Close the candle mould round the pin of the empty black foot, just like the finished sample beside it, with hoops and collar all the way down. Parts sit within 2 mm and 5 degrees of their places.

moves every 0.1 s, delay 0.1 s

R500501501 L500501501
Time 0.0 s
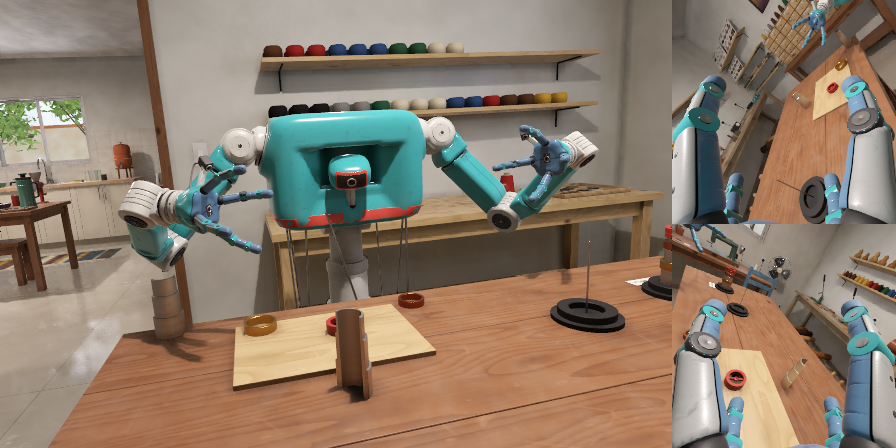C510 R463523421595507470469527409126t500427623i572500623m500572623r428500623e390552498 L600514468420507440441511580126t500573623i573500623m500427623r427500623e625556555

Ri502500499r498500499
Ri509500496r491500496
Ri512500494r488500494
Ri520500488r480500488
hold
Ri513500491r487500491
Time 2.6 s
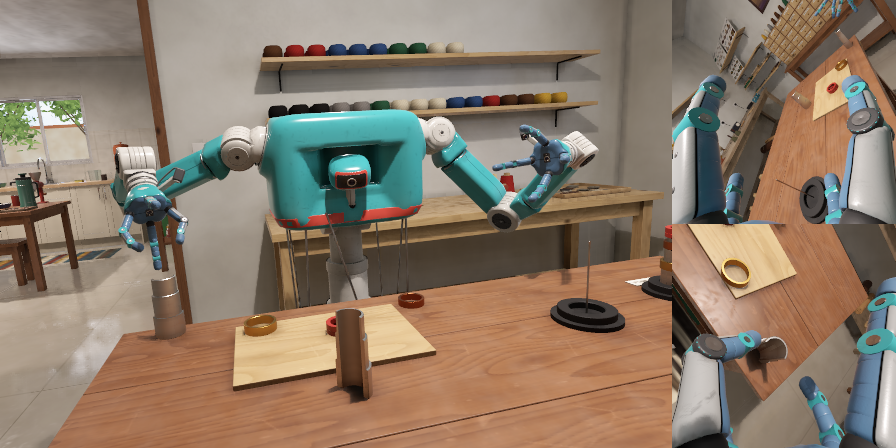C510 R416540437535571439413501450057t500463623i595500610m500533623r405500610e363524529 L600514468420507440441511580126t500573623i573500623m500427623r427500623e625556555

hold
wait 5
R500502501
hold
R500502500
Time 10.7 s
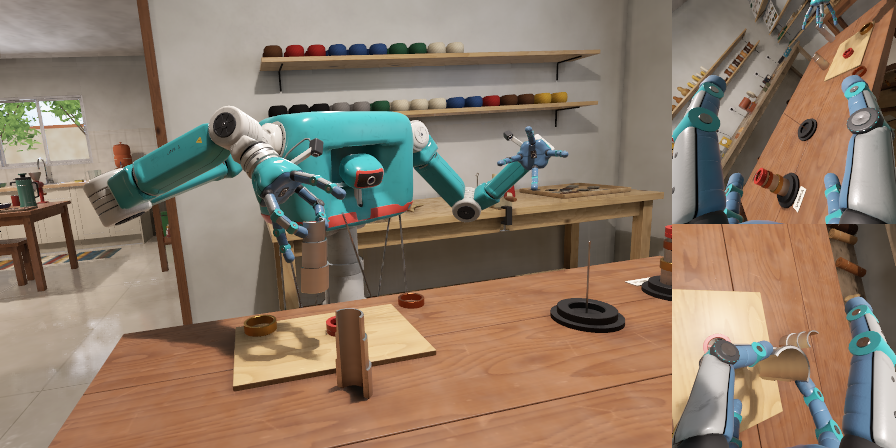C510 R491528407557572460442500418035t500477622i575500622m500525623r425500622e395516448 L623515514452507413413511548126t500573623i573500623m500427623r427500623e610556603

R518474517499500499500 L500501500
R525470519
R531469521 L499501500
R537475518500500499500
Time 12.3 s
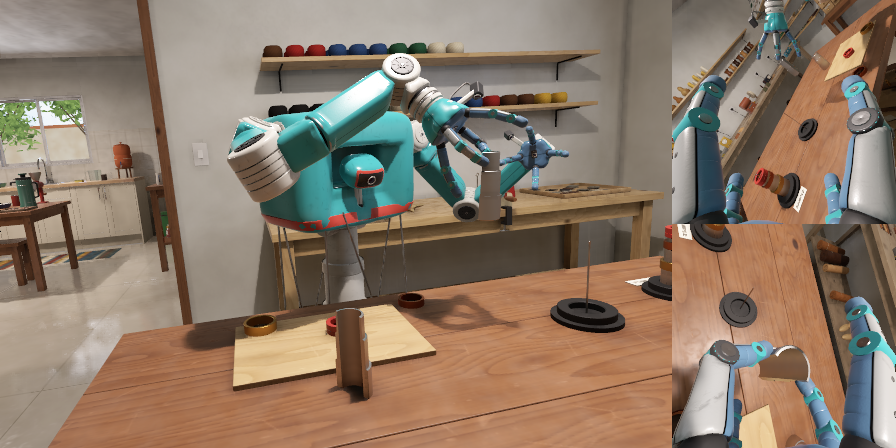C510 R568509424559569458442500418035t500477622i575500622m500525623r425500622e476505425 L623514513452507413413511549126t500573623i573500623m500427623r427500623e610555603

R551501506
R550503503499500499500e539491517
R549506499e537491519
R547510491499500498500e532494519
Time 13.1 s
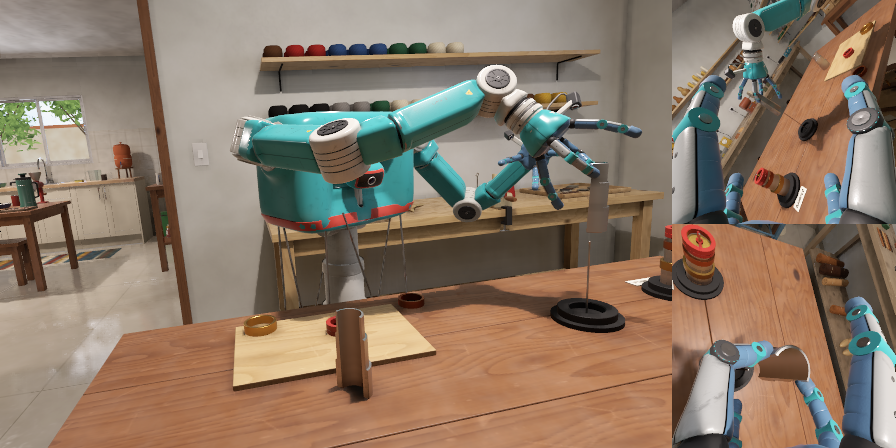C510 R606518420561567457443499418035t500477622i575500622m500525623r425500622e503501439 L623514513452507413413511549126t500573623i573500623m500427623r427500623e610556603

R504519496
R500511500500500499500
R499504501
hold
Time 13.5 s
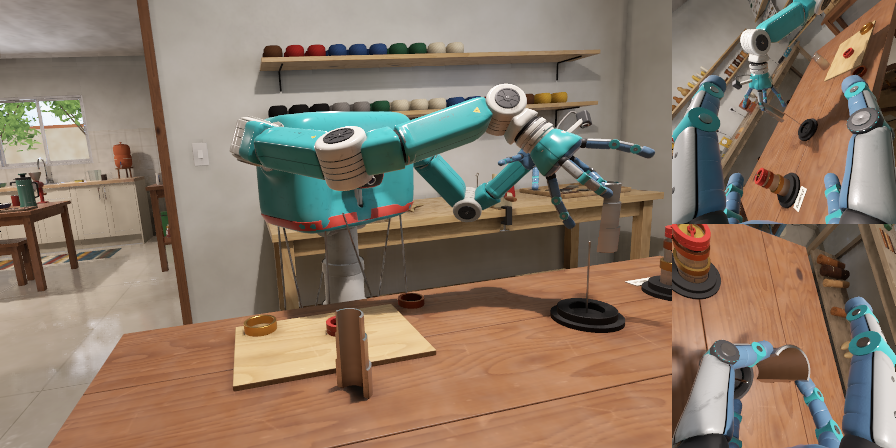C510 R608524418562566457443499418035t500477622i575500622m500525623r425500622e505505441 L623514513452507413413511549126t500573623i573500623m500427623r427500623e610556603

hold
R494506502499500498500
R490513503498500496500
R491523502497500496500
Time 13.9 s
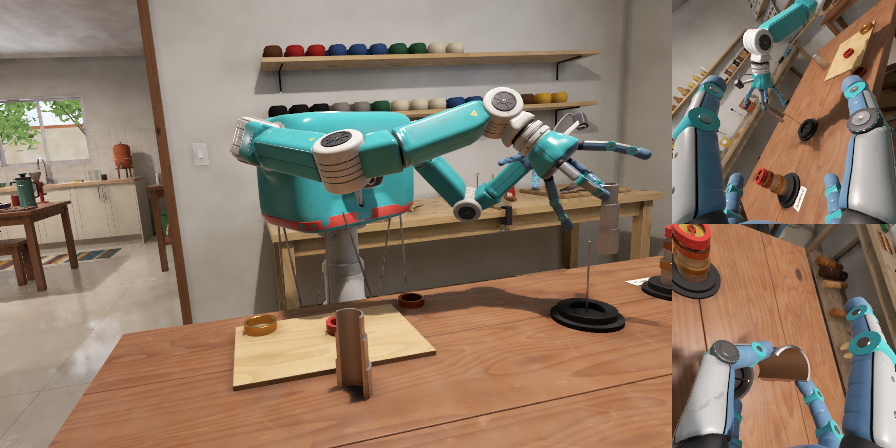C510 R606527419563563456443500418035t500477622i575500622m500525623r425500622e502508439 L623514513452507413413511549126t500573623i573500623m500427623r427500623e610556603

R494531502497500496500e488521497
R497535503498500497500e491520500
R497535502e494519502
R497531502e496516503
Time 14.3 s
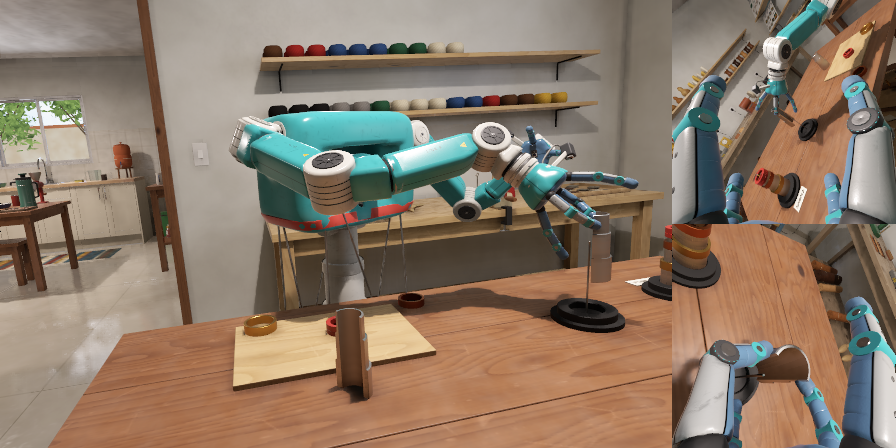C510 R605541419566560454443500418035t500477622i575500622m500525623r425500622e497517439 L623514513452507413413511549126t500573623i573500623m500427623r427500623e610556603

R498524502
R498517502
R497512502
R498507501
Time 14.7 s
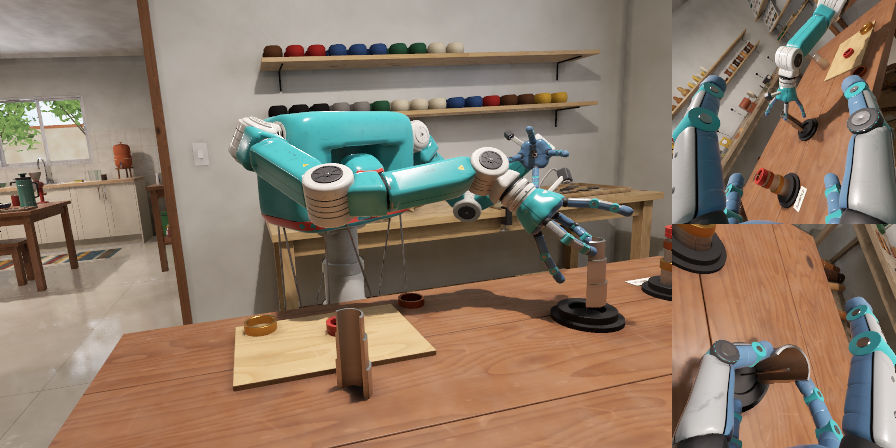C510 R604548420566560454443500418035t500477622i575500622m500525623r425500622e496522440 L623514513452507413413511549126t500573623i573500623m500427623r427500623e610555603

R499503501
hold
hold
R499503501499500500500
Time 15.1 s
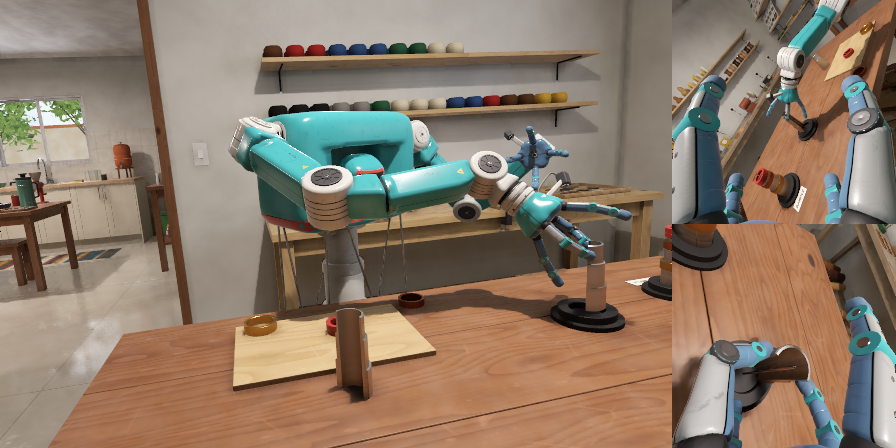C510 R604549420566560454443500418035t500477622i575500622m500525623r425500622e496522440 L623514513452507413413511549126t500573623i573500623m500427623r427500623e610555603

R499505502
R500507502
R500507501500500499500
R500508500
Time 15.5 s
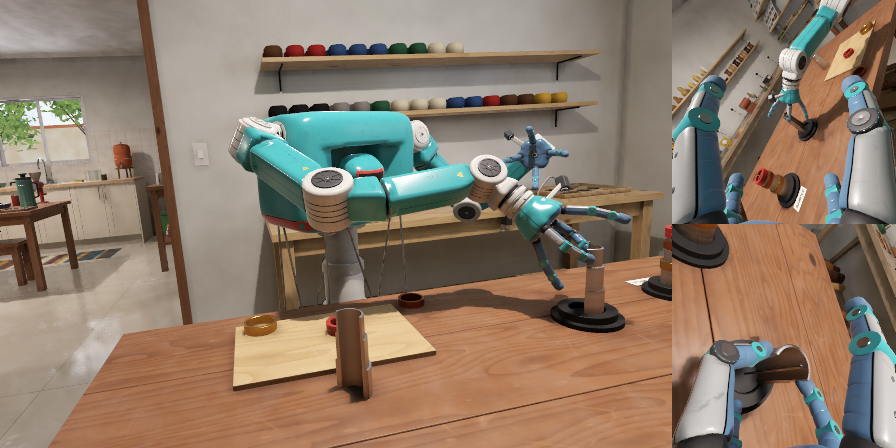C510 R604551420566559454443500418035t500477622i575500622m500525623r425500622e496524441 L623514513452507413413511549126t500573623i573500623m500427623r427500623e610555603

R500507500
hold
R499502501
R499501501
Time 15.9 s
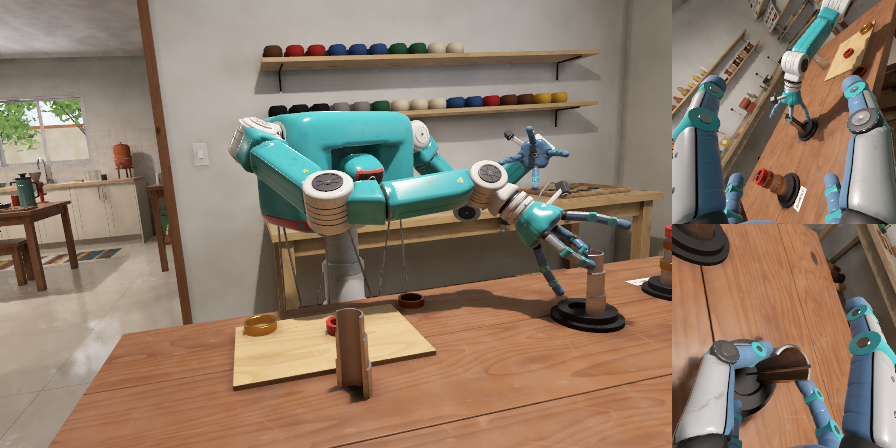C510 R604553420566559454443500418035t500477622i575500622m500525623r425500622e496524441 L623514513452507413413511549126t500573623i573500623m500427623r427500623e610555603

hold
Rt500510496m500484494
Rt500503499m500494498
Rt500499500m500501500
Rt500498500m500502500
Rt500497500m500503500
Rt500496500m500504500
Rt500487500i510500495m500512500r490500495
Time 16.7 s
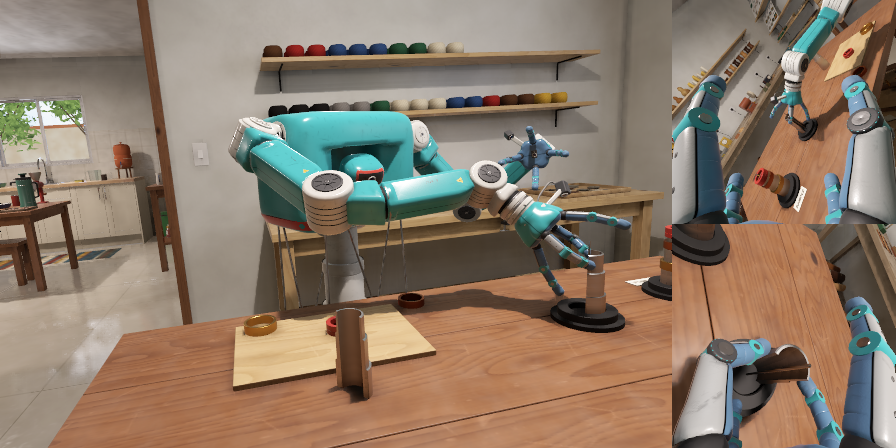C510 R604553420566559454443500418041t500474623i575500622m500528623r425500622e496524441 L623514513452507413413511549126t500573623i573500623m500427623r427500623e610555603

Rt500486500i514500492m500513500r486500492
Ri515500491r485500491
Rt500494500i512500491m500506500r487500491
Ri508500494
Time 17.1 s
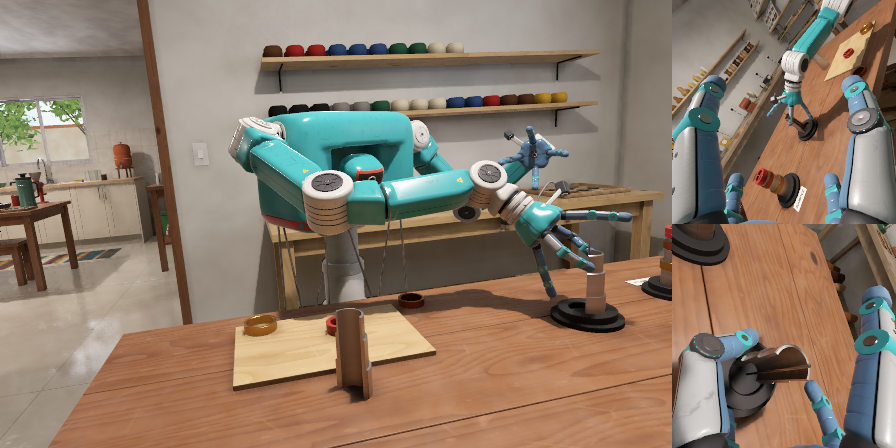C510 R604553420566559454443500418066t500460623i589500615m500540623r411500615e496524441 L623514513452507413413511549126t500573623i573500623m500427623r427500623e610555603

Ri506500495r495500495
R499500501r497500497
R494496504r497500497
R488490507500499500500
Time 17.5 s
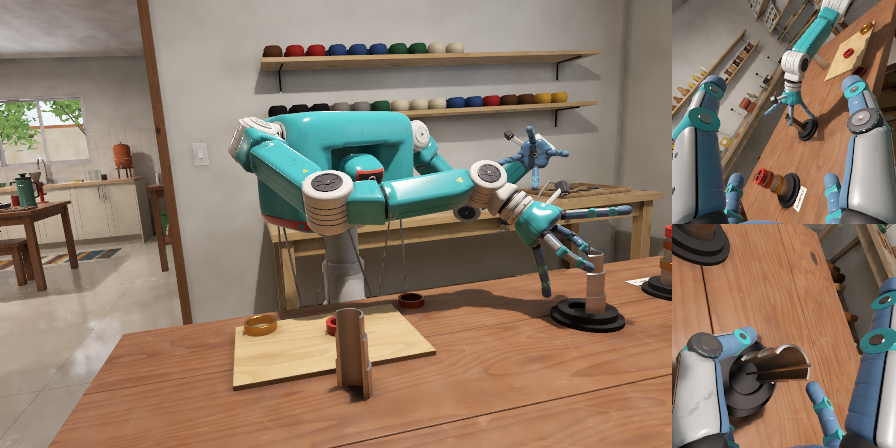C510 R603552421566559454443500418069t500458623i596500609m500541623r407500611e495525441 L623514513452507413413511549126t500573623i573500623m500427623r427500623e610555603

R478484508500497500500e480496484
R468480509500496500500
R458480508500496500500
R453482505500496500500
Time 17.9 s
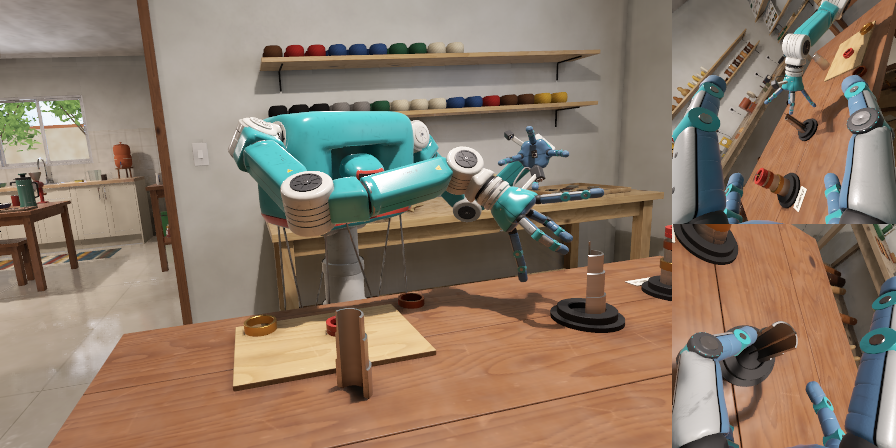C510 R593545424568559457447500415069t500458623i596500609m500541623r406500611e487524435 L623514513452507413413511549126t500573623i573500623m500427623r427500623e610555603

R449484502500495500500e452495480
R447486500500495500500e449492482
R447488499500495501500e448491486
R448489499500495501500e448491490
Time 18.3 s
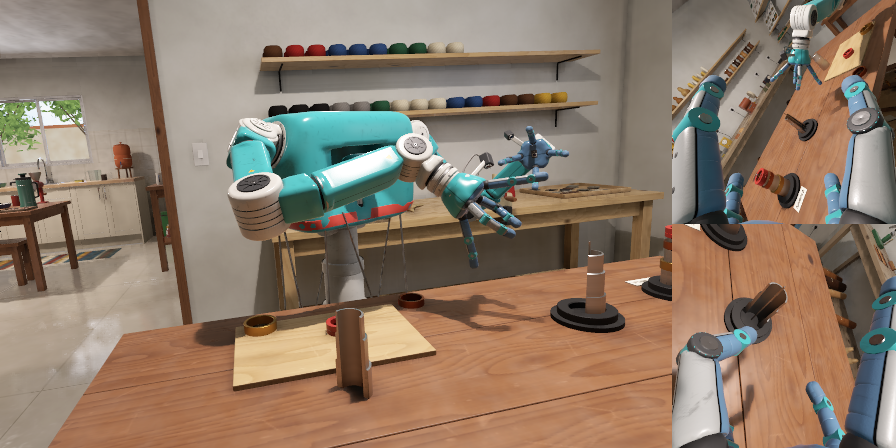C510 R568537425572559462453500412069t500458623i596500609m500541623r406500611e461521426 L623514513452507413413511549126t500573623i573500623m500427623r427500623e610555603

R448488499500495500500e445487493
R447488499500495500500e442483497
R447487499500495500500e441478501
R449488499500495500500
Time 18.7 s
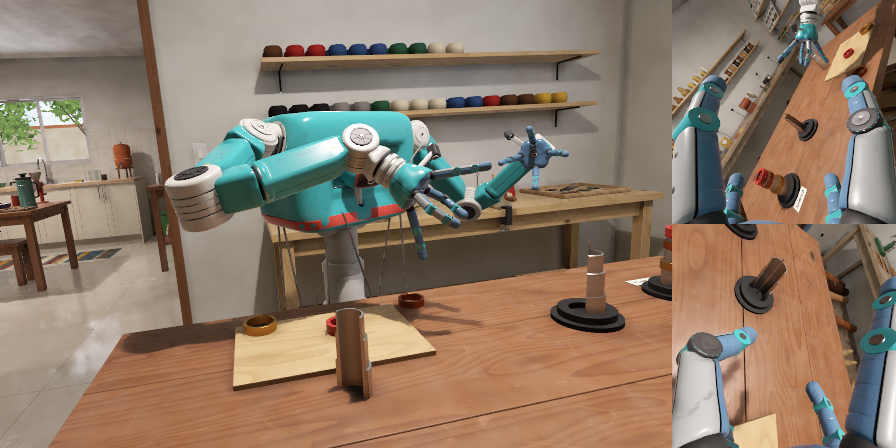C510 R545531424574558467460499408069t500458623i596500609m500541623r406500611e436514425 L623514513452507413413511549126t500573623i573500623m500427623r427500623e610555603

R451489499500495501500
R457491499500496500500
R468493499500497500500
R479496500
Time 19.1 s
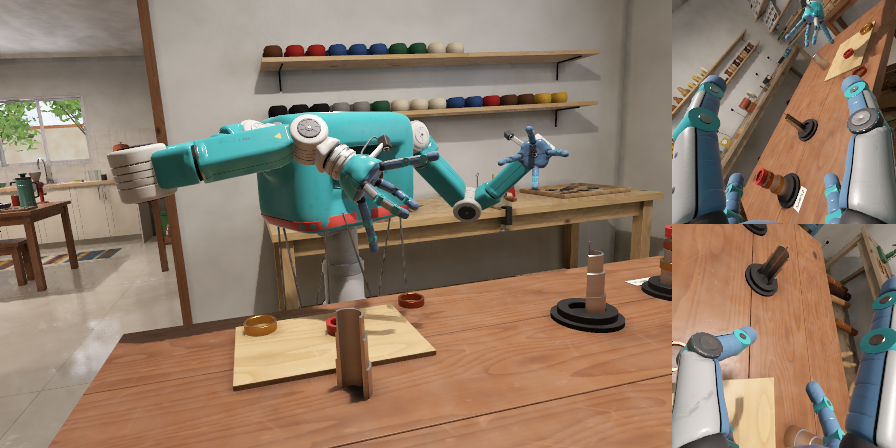C510 R528527424576558471465499406069t500458623i596500609m500541623r406500611e418505429 L623514514452507413413511549126t500573623i573500623m500427623r427500623e610556603

R490499500
R497500500
hold
hold
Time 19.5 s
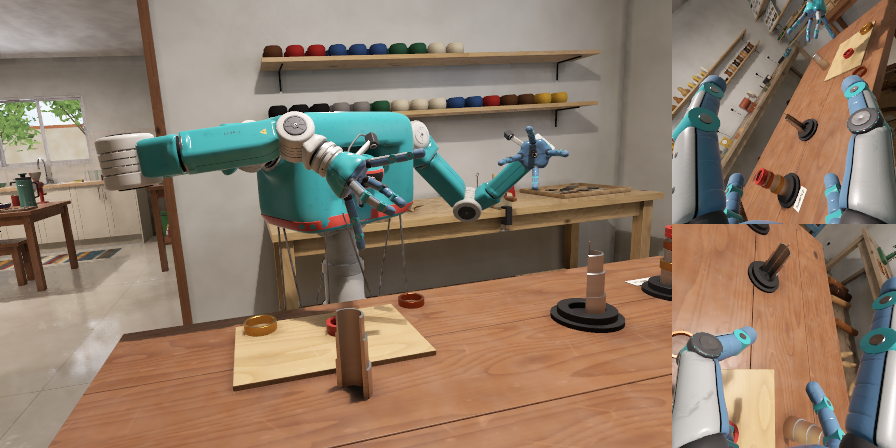C510 R524526424576559472466499406069t500458623i596500609m500541623r406500611e411500432 L623514513452507413413511549126t500573623i573500623m500427623r427500623e610556603

B500500498
B500500492
B500500482
B500500470
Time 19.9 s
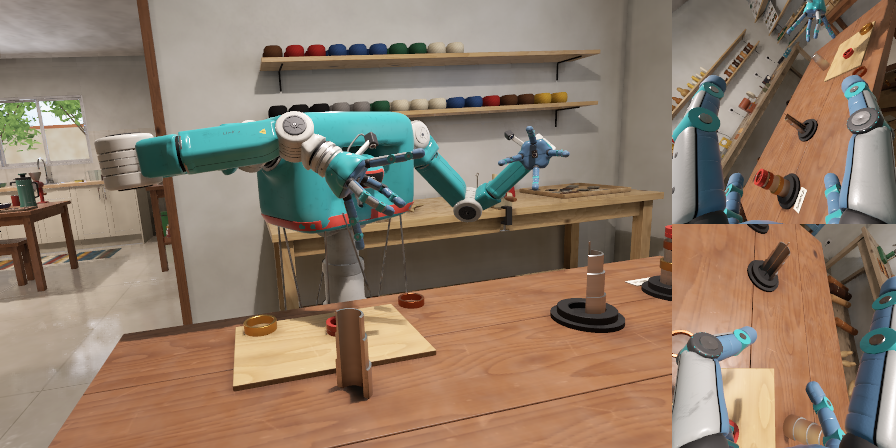C510 R523526424576559471465499406069t500458623i596500609m500541623r406500611e411500432 L623514512451507413414511550126t500573623i573500623m500427623r427500623e610556602

R498501501 L498501500 B500499461
B500498455
R499502499 B500497447
R499502500 B500496440
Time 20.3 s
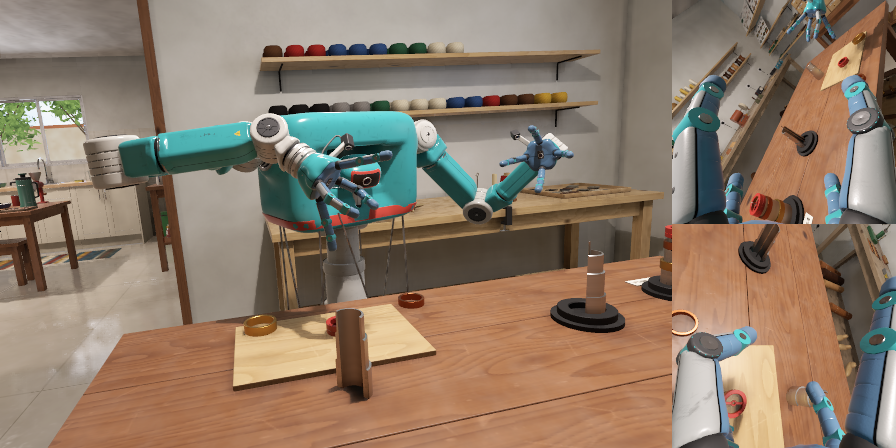C510 R506526423571559461452499412069t500458623i596500609m500541623r406500611e396500448 L617514496439507421422511561126t500573623i573500623m500427623r427500623e618556587

L499501500 B500494434
B500492429
R499502500 B501491424
B500489423
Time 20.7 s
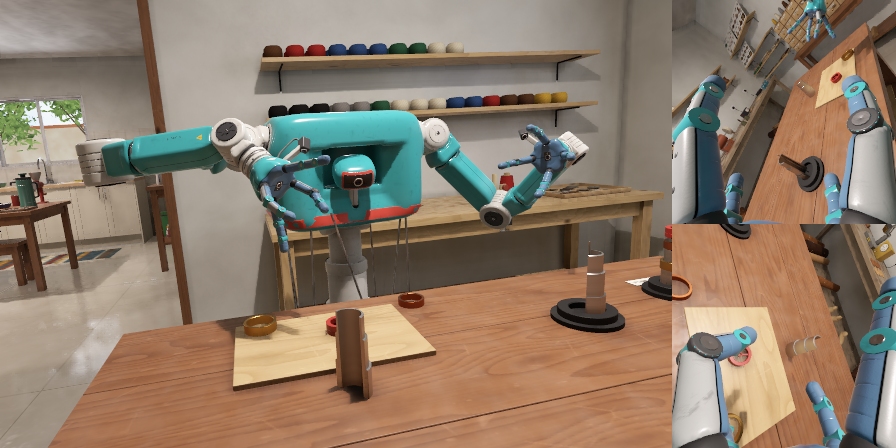C510 R480526425561559447435499424069t500458623i596500609m500541623r406500611e378499472 L605514473424507435436511576126t500573623i573500623m500427623r427500623e625556561

B499487424
B499484423
B499481424
B499480425
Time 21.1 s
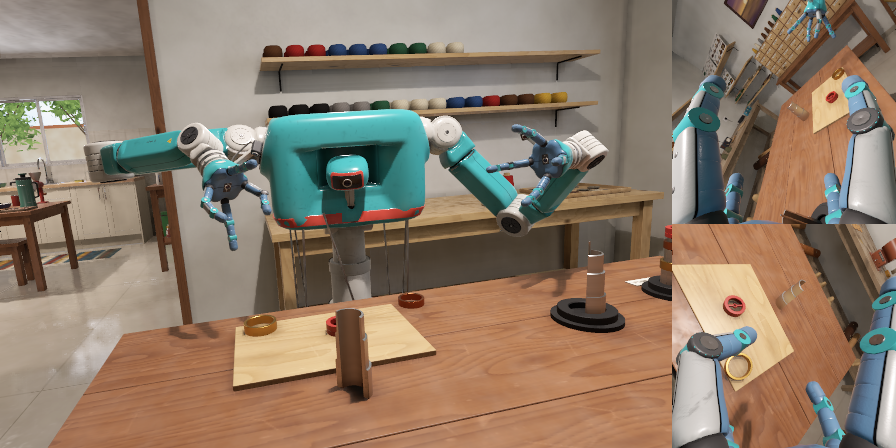C510 R453526433547559434419499442069t500458623i596500609m500541623r406500611e365499504 L586514450411507455456511589126t500573623i573500623m500427623r427500623e626556532

B499477427
B500475429
B501473431
B502471435
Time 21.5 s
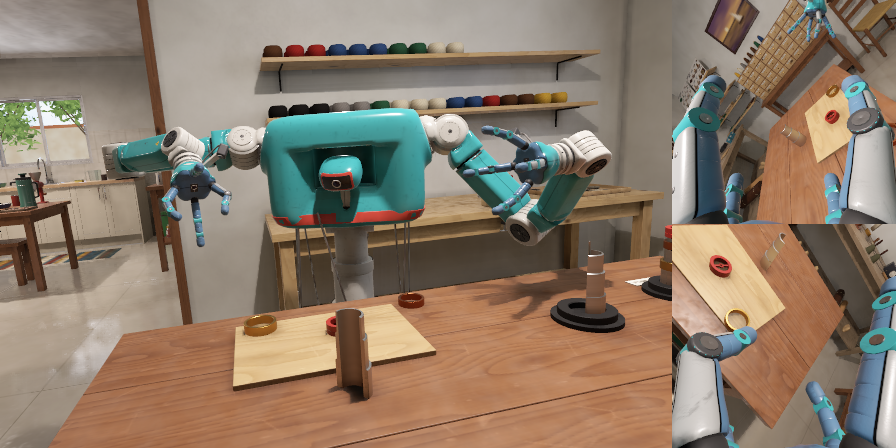C510 R434526445534559426409499458069t500458623i596500609m500541623r406500611e361499526 L568514437404507472473511596126t500573623i573500623m500427623r427500623e623556512

R500501500 B504469446
B505467456
B505466468
B504465478
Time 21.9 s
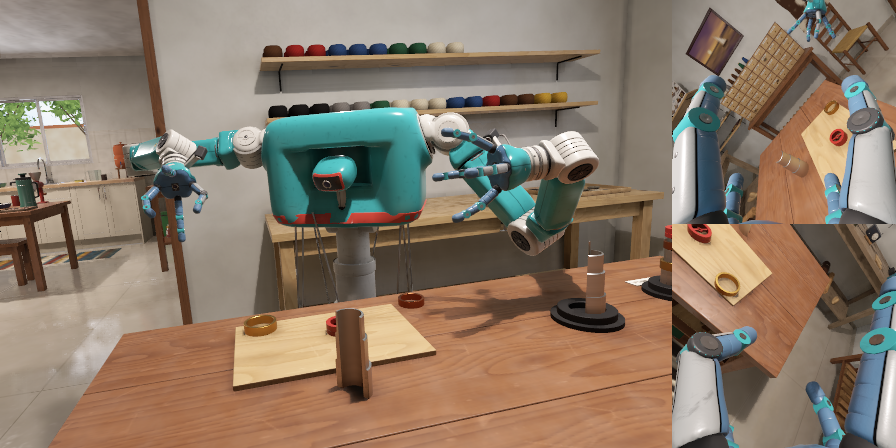C510 R417526458520559422403499475069t500458623i596500609m500541623r406500611e361499556 L547514426401507491491511599126t500573623i573500623m500427623r427500623e614556487

R501501500 B504464483
L501501502 B503464486
hold
R501502500
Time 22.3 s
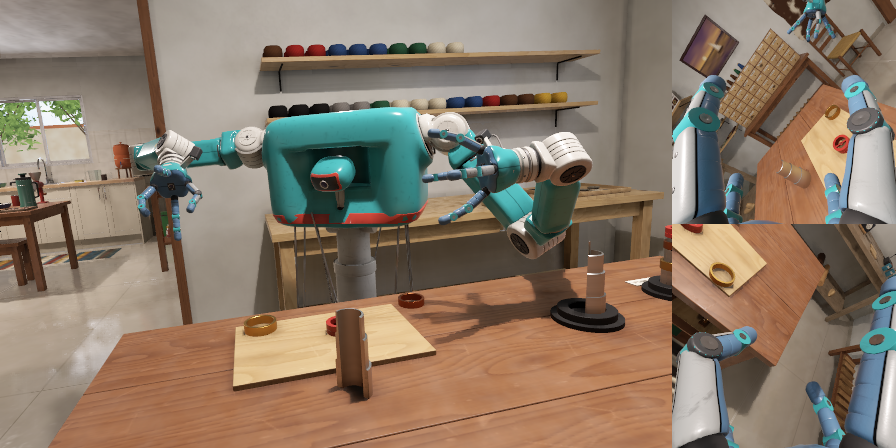C510 R414526460517559421402499478069t500458623i596500609m500541623r406500611e361499560 L543514424400507494495511599126t500573623i573500623m500427623r427500623e612556483

hold
hold
hold
hold
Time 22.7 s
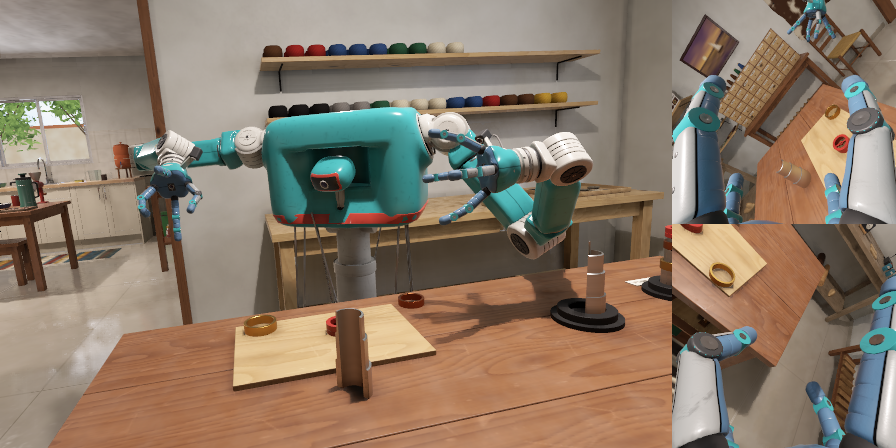C510 R415526460517559421402499478069t500458623i596500609m500541623r406500611e361500560 L543514424400507494495511599126t500573623i573500623m500427623r427500623e612556483

B500500500
Li502500499r498500499
L500500502i509500496r491500496
R501501500 L501501501i514500493r486500493
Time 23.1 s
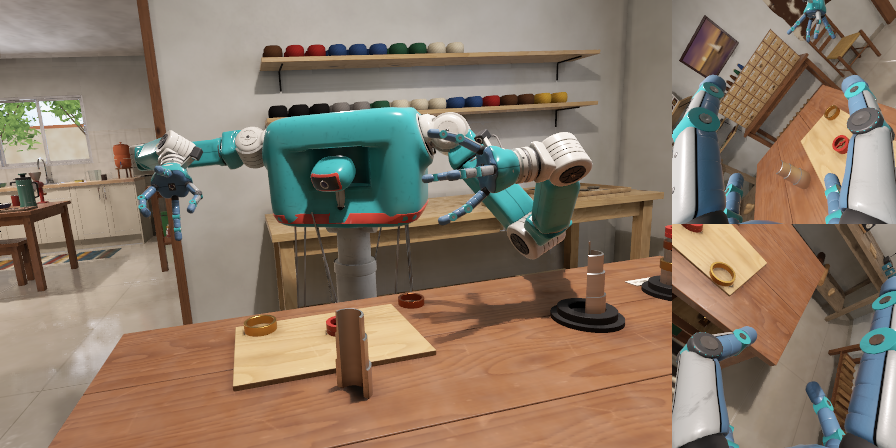C510 R415526461517559421402499479069t500458623i596500609m500541623r406500611e362500561 L543514425400507494495511599126t500573623i575500622m500427623r425500622e612556483

Li516500491r484500491
L501501501i516500489r484500489
Li512500491r488500491
Li506500495r494500495
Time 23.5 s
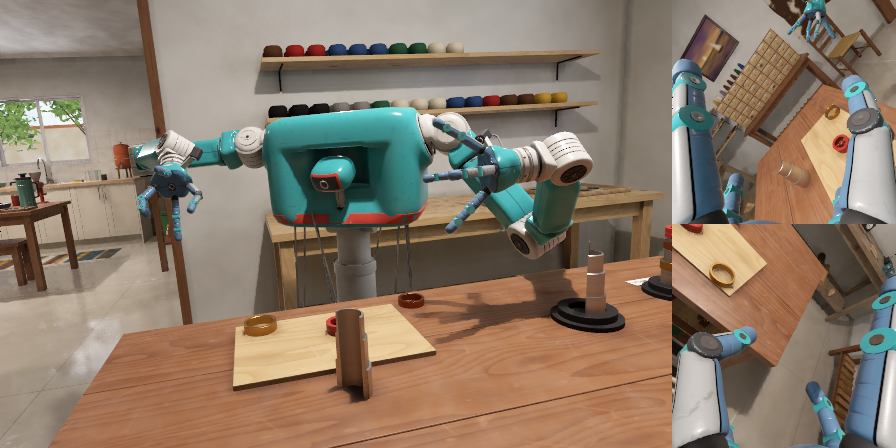C510 R415526460517559421402499479069t500458623i596500609m500541623r406500611e361500560 L543514425400507494495511599126t500573623i591500613m500427623r409500613e612556483

Li503500497r497500497
R500501501 L499502500t500498500m500502500
L496503497500498498500t500490500m500510500
L492506492501495496500t500488500m500512500
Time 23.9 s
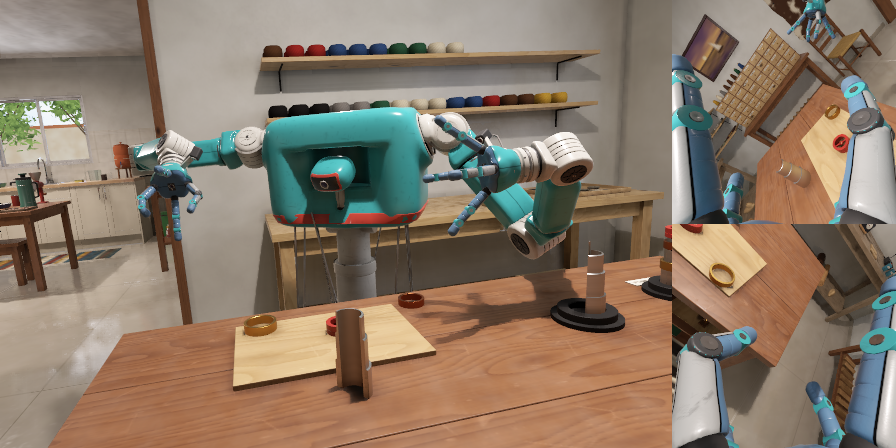C510 R415526460517559421402499478069t500458623i596500609m500541623r406500611e361500560 L543514424400507493494511599126t500572623i594500611m500428623r406500611e612556483

L488508486502492493500t500489500m500511500
L484511481502489491500t500492500m500511500
L482512479503488490500t500494500m500511500
L482512479504487490500t500495500m500511500
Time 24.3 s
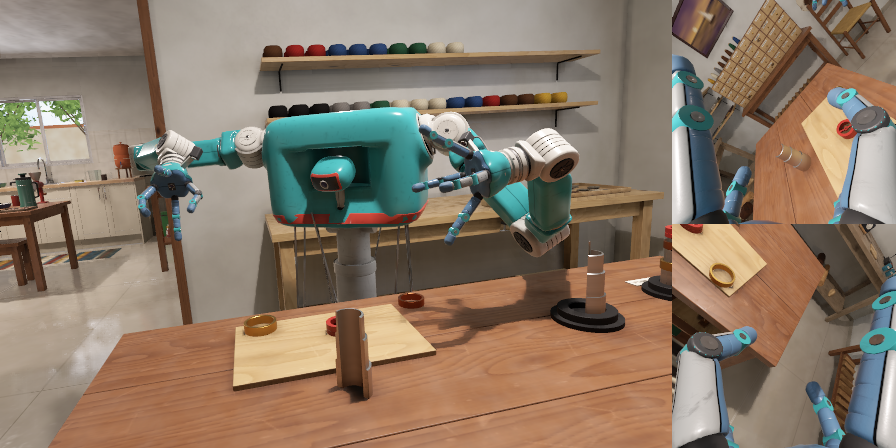C510 R415526460517559421402499478069t500458623i596500609m500541623r406500611e361500560 L536519416405521479480509598099t500557624i593500611m500445624r407500611e612553479

L482512479504487489500t500495500m500511500
L482512479505487490500t500494500m500511500
L482512479505487490500t500493500m500511500e489492480
L482512479506487490500t500492500m500510500e485492479
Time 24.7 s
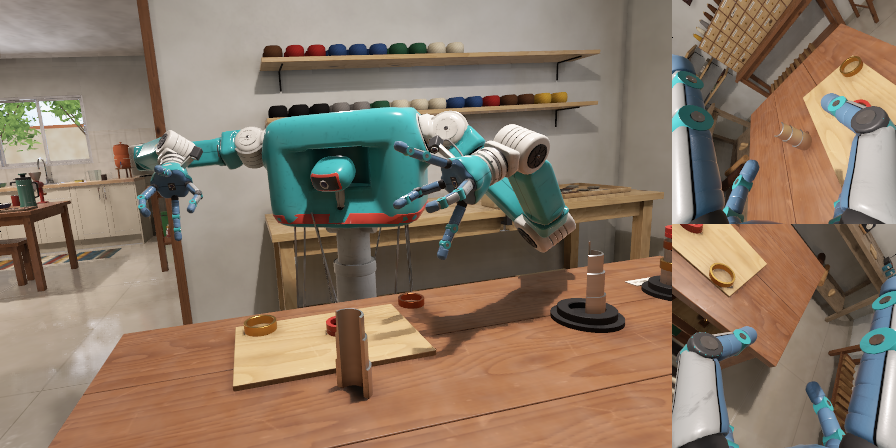C510 R415526460517559421402499478069t500458623i596500609m500541623r406500611e361500560 L529523407413535465465507593082t500551624i593500611m500455623r407500611e612549473

L482512479506487491500t500492500m500505500e483491478
L482512479507487491500t500492500m500504500e481490478
L482512480507487491500t500491500e477490477
L481512479507487491500t500496499m500510498e475490478
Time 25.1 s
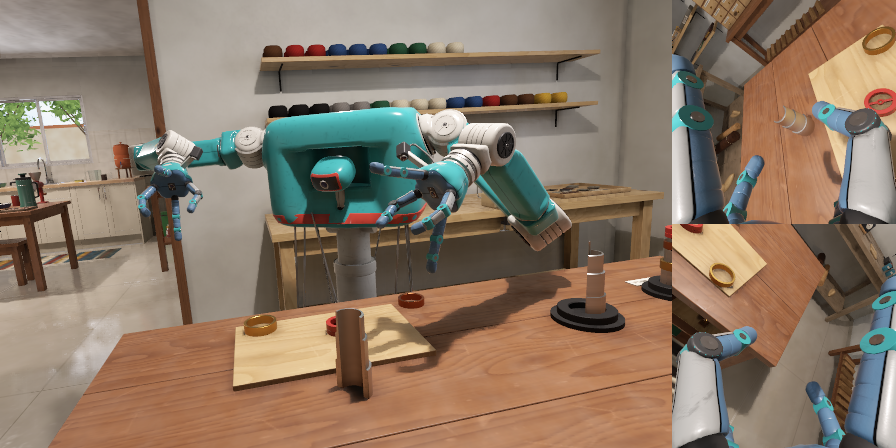C510 R415526460517559421402499478069t500458623i596500609m500541623r406500611e361500560 L521528397427551453448505585066t500542624i593500611m500462624r407500611e604545464

L481513479508487492500m500501500e472490479
L482513479509487492500t500497500e471489480
L483515480509488493500t500497500e470489482
L483516480509488493500
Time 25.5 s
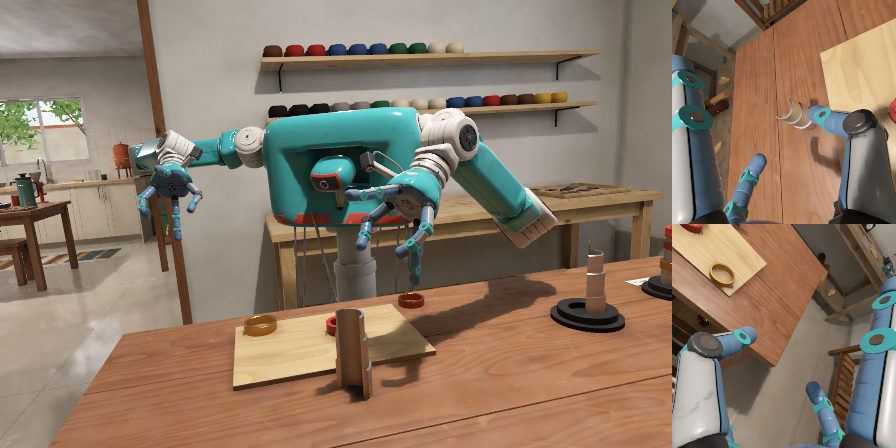C510 R415526460517559421402499478069t500458623i596500609m500541623r406500611e361500560 L512535386446567448431502573058t500537623i593500611m500465623r407500611e589539453

L485515484507489494500
L489514489505492496500
R500501501 L495510494503495498500
L499504498
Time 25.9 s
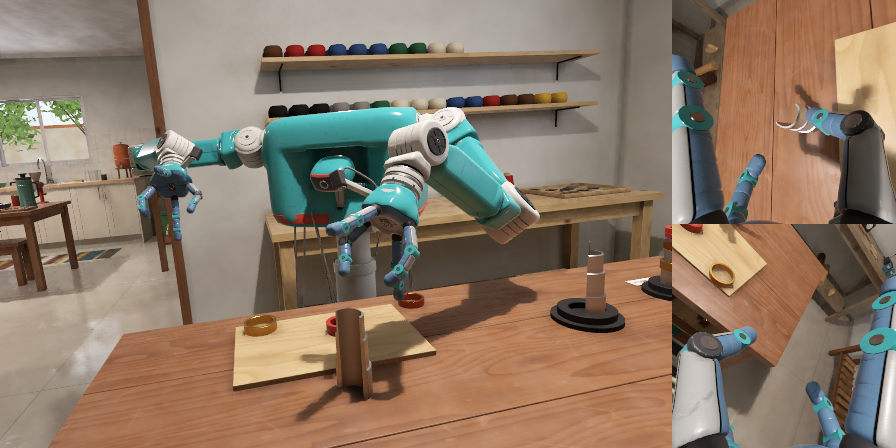C510 R415526460517559421402499478069t500458623i596500609m500541623r406500611e361500560 L508540381458574448423501564058t500536623i593500611m500464624r407500611e580536449

hold
hold
L500501501
hold
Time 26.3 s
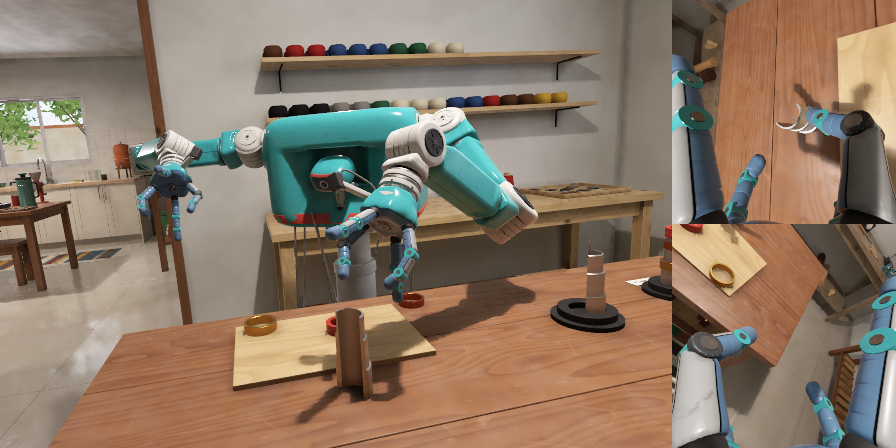C510 R415526460517559421402499478069t500458623i596500609m500541623r406500611e361500560 L508540381458574448423501563058t500536623i593500611m500464624r407500611e580536449

L500502501
hold
L500502501
hold
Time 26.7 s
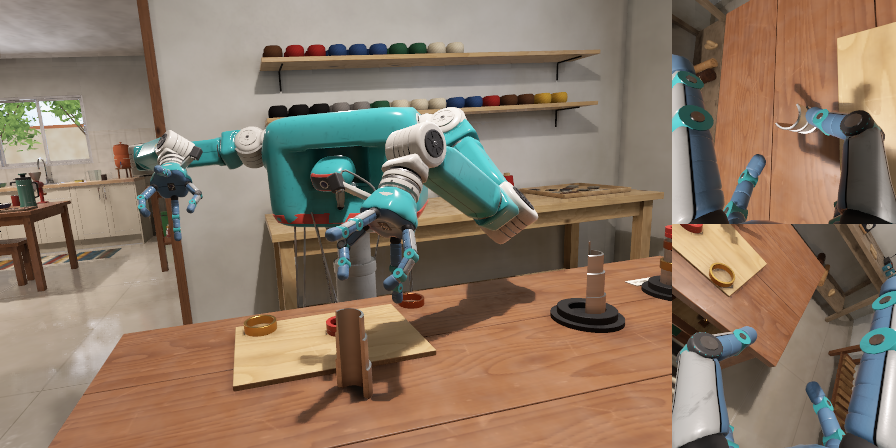C510 R415526460517559421402499478069t500458623i596500609m500541623r406500611e361499560 L508541381458574448423501563058t500536623i593500611m500464624r407500611e580536449

hold
L496509498
L492518495
L489524492501499500500
